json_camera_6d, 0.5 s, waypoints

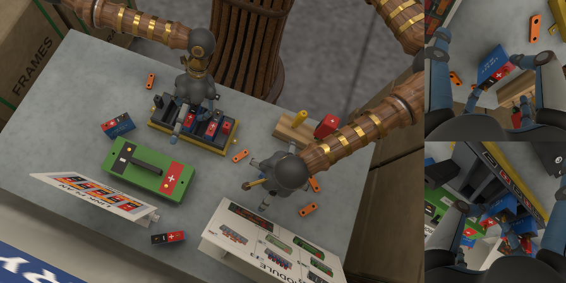R -69 -96 1054, -13 60 79, 92 37 -12, 38, tips 0 -29 179, 146 0 157, 0 29 178, -146 0 157. L 210 109 1001, 9 13 99, -89 -43 14, 93, tips 0 54 178, 120 0 176, 0 -58 178, -116 0 177. Base. Camera 1897, 0 -31 -95
{"right": {"position": [-0.069, -0.096, 1.054], "rotation": [0.366, -0.713, 0.598, 0.921, 0.370, -0.124], "gripper": 0.038, "thumb": [0.000, -0.029, 0.179], "index": [0.146, 0.000, 0.157], "middle": [0.000, 0.029, 0.178], "ring": [-0.146, 0.000, 0.157]}, "left": {"position": [0.210, 0.109, 1.001], "rotation": [-0.441, 0.894, -0.078, -0.893, -0.429, 0.137], "gripper": 0.093, "thumb": [0.000, 0.054, 0.178], "index": [0.120, 0.000, 0.176], "middle": [0.000, -0.058, 0.178], "ring": [-0.116, 0.000, 0.177]}, "base": [0.000, 0.000, 0.000]}

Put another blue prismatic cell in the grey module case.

{"right": {"position": [-0.080, -0.108, 1.002], "rotation": [0.445, -0.676, 0.587, 0.887, 0.425, -0.182], "gripper": 0.048, "thumb": [0.000, -0.032, 0.179], "index": [0.145, 0.000, 0.158], "middle": [0.000, 0.032, 0.178], "ring": [-0.146, 0.000, 0.157]}, "left": {"position": [0.210, 0.108, 1.000], "rotation": [-0.441, 0.894, -0.077, -0.893, -0.429, 0.136], "gripper": 0.078, "thumb": [0.000, 0.023, 0.167], "index": [0.120, 0.000, 0.176], "middle": [0.000, -0.010, 0.159], "ring": [-0.115, 0.000, 0.177]}, "base": [0.000, 0.000, 0.000]}
